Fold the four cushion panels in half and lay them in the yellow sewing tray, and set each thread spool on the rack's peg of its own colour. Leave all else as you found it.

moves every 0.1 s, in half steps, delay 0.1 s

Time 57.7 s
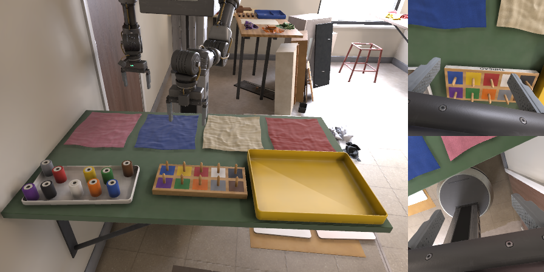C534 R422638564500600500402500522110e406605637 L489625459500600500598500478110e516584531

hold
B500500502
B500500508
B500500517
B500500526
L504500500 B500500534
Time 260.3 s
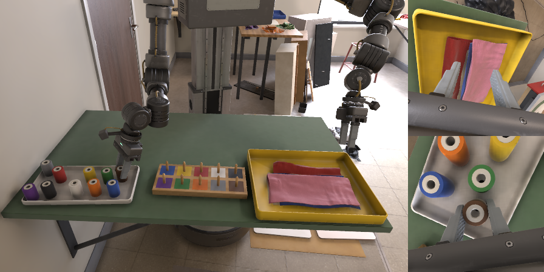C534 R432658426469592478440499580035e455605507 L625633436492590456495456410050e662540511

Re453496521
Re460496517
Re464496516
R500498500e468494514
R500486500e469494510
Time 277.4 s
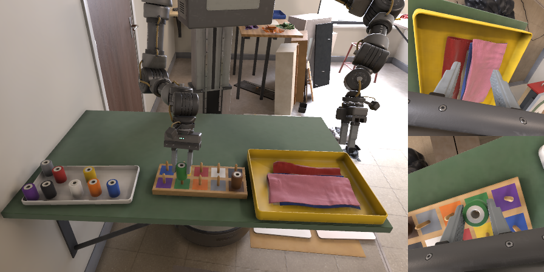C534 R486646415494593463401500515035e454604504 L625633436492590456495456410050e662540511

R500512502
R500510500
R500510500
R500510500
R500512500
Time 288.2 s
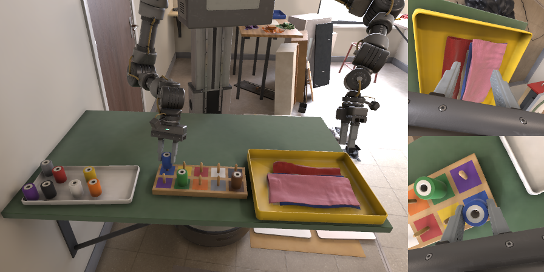C534 R472649432490593464403500526035e439604519 L625633436492590456495456410050e662540511

R500512502
R502512502
R502512502
R500512502
R500510502
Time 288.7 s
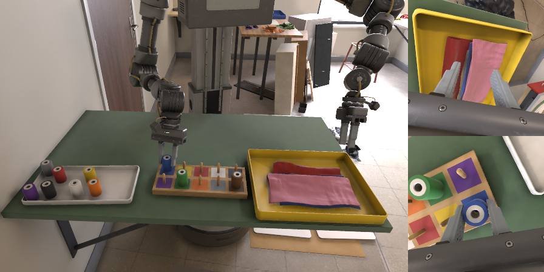C534 R472652432490593464403500526035e441605520 L625633436492590456495456410050e662540511

hold
hold
R500502502500500500512
hold
hold
hold
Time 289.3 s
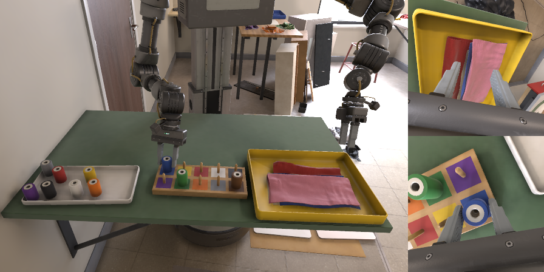C534 R472653432490593464403500526047e442605521 L625633436492590456495456410050e662540511

hold
hold
R500482500
R500464500
R496448498500502500500
R487444494502504500500
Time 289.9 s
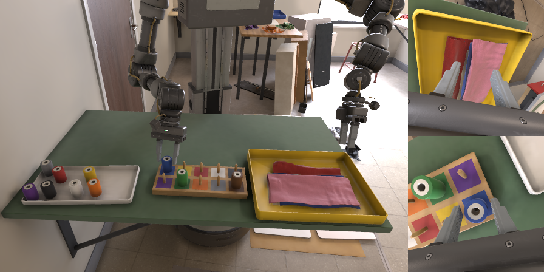C534 R472649432490593464403500526047e440604519 L625633436492590456495456410050e662540511

R456450481502508500500
R427464467500514498500
R412482463500520498500
R408496463500524500500
R408502461500526502500
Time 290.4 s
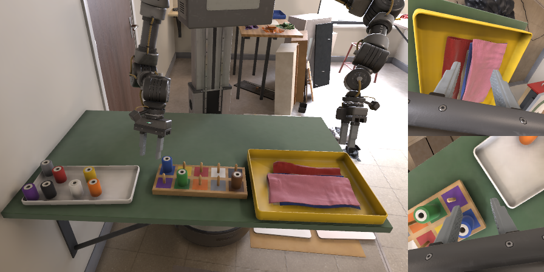C534 R459639427488593465406501534047e442604517 L625633436492590456495456410050e662540511

R406504461500528502500
R404506460500528502500
R404508460500528500500
R406508461500528500500
R412510463500526502500
